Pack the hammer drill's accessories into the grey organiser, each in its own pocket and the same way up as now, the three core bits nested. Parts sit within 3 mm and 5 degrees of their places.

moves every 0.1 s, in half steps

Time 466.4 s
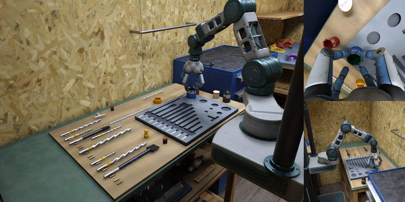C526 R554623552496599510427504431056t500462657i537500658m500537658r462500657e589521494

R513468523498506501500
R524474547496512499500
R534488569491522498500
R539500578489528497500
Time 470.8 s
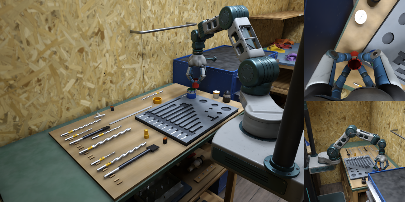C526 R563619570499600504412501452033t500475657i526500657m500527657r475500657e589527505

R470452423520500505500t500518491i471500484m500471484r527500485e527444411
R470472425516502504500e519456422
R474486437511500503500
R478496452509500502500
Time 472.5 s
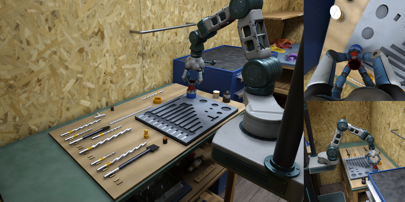C526 R555617550496598517412505453032t500475656i526500657m500526657r475500656e592517487

R496502509476500494500
R498504513478500496500
R497508511482500497500
R500516506491500496500
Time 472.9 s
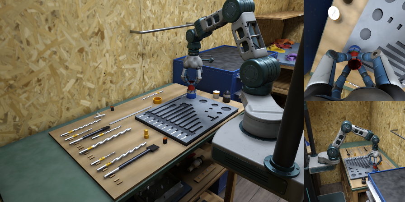C526 R554618552499600503412501453032t500475656i526500657m500526657r475500656e587521495

R501524502
R500528500500500500500
R499526498
R500518500
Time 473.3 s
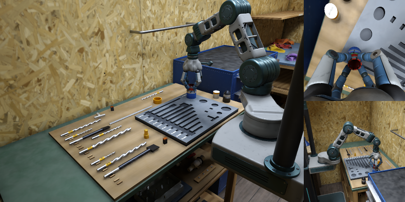C526 R554624552500600500412500453032t500475656i526500657m500526657r475500656e586523498

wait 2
Rt500517492i471501484m499471484r527501485
Ri471501484m499471484r527501486
Rt500509496i485501493m499485493r514501494
Rt500501500i501500500m500501500r500500499
Rt500498500i502500500m500502500r498500500
Rt500496500i504500500m500504500r496500500
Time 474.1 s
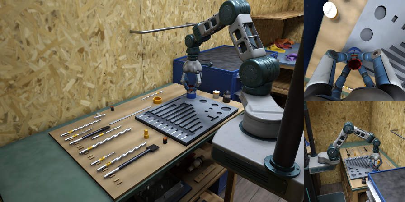C526 R554625552500600500412500453036t500474657i528500657m500529657r473500657e586523498

Rt500496500i503500500m500503500r496500500
Ri503500500
Rt500497500m500502500r497500500
Rt500497500i502500500
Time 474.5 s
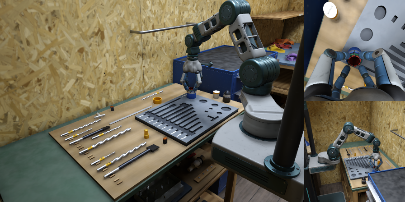C526 R554625552500600500412500453044t500469657i532500657m500532657r469500657e586523498

R500496500r498500500
R500486500m500501500
R498476501
R500470500
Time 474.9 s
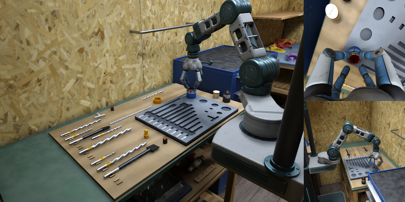C526 R554621552500600500412500453046t500467657i533500657m500533657r468500657e586522497

R500476500
hold
hold
hold
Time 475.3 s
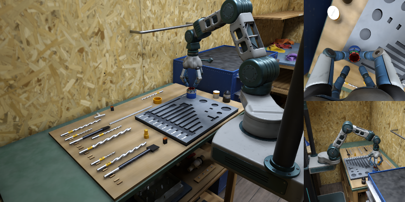C526 R554619552500600500412500453047t500467657i533500657m500533657r467500657e587521496

R512492497500502500500t500495500i505500500m500505500r495500500
R527486494502506499500
R551488490505512496500
R570494484507520494500
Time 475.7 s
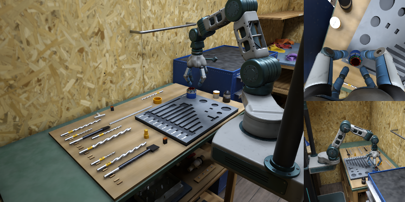C526 R562617551502600503409503458056t500463657i537500657m500537657r463500657e590519494

R592498478510530491500
R606500476514538490500
R611500475516540489500
R607500476514540490500
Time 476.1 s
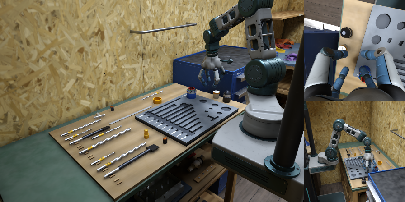C526 R584617546510599511402512485056t500462657i538500657m500538657r463500657e600515484

R598500478512534492500
R582502483511526495500
R559510487507516496500
R535516492503510497500
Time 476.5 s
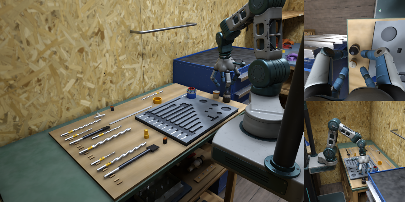C526 R600618543515598516401515503056t500462657i538500657m500538657r463500657e607512478

R515512496
hold
hold
hold
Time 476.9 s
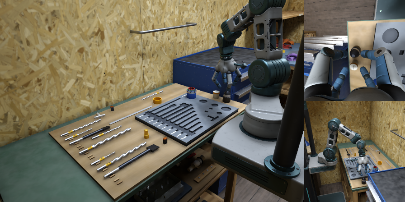C526 R601619542516597515401516504056t500462657i538500657m500538657r463500657e607512478

hold
R504518499498500501500
R506538500497500503500
R509552504
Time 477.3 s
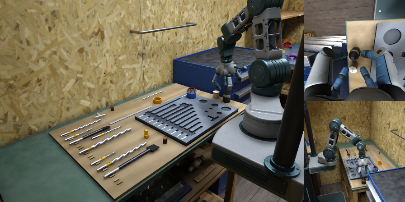C526 R602624543515598514401515504056t500462657i538500657m500538657r463500657e607513480

R510554506499500502500
R507550504499500502500e502518535
R505542505
R505532503
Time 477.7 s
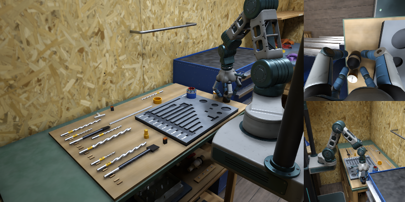C526 R603635544514598513401514504056t500462657i538500657m500538657r463500657e606517488

R503522503
R502512501
hold
hold
hold
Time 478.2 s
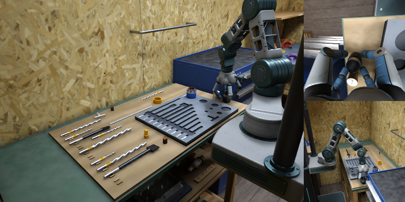C526 R604637544514598513401513504056t500462657i538500657m500538657r463500657e606518490

Rt500504500i495500500m500495500r503500500
hold
Rr503500500
Rt500504501i495500500m500496500r503500501
Ri495500500m500496500r503500501
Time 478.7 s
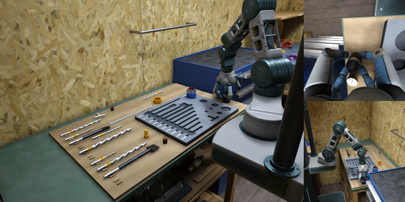C526 R604637544514598513401513504047t500467657i533500657m500533657r466500657e606518490

Rt500504500i495500500m500496500r504500500
Rt500505500i495500500m500496500r505500500
Rt500506500i495500500m500496500r505500500
Rt500505500i501500500m500496500r505500500
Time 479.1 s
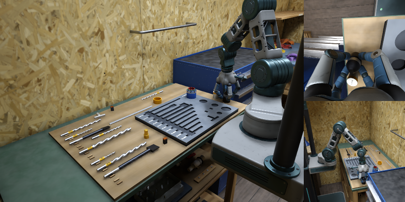C526 R604637544514598513401513504039t500471658i529500658m500529657r470500657e606518490

Rt500499500i501500500m500501500r505500500
Rt500505498i493500497m500494498r505500498
Rt500513494i479500491m500482492r516500492
Rt500518492i473500487m500475488r523500488
Ri475500488r522500489
